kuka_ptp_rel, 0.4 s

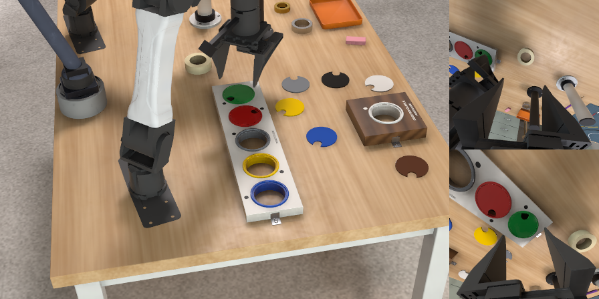R joints 37 19 97 65 90 -7, 306 -119 60, -1 0 -100, -69 72 0, 75. L joints 45 10 80 80 90 44, 265 51 175, 12 -11 -99, 4 99 -11, 75. Camera -92 -1248 889, 23 72 -65, 94 -34 -5

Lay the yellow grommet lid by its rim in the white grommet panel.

R: PTP_REL {A1 -4.86, A2 2.13, A3 -2.59, A4 0.67, A5 0.00, A6 4.82}
